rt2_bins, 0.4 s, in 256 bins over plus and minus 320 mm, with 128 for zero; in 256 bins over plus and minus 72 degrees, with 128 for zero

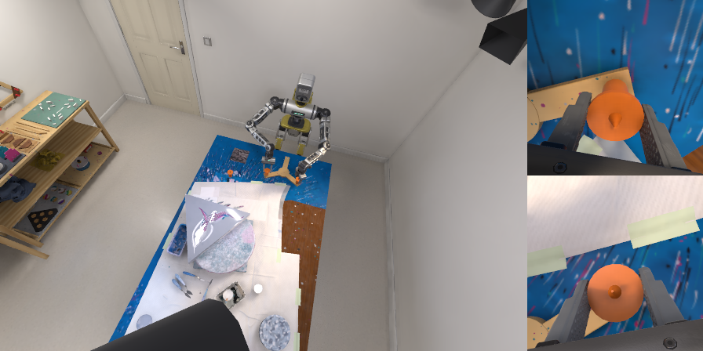R 585 -126 840, 57 10 -81, 18 -98 0, 48. L 579 148 830, 0 0 -100, 84 54 0, 48. Base. Camera 1725 28 2489, -55 -9 -83, -26 96 7

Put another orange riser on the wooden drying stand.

0 129 128 131 128 128 128 166 128 128 128 128 128 128 166 128 128 128
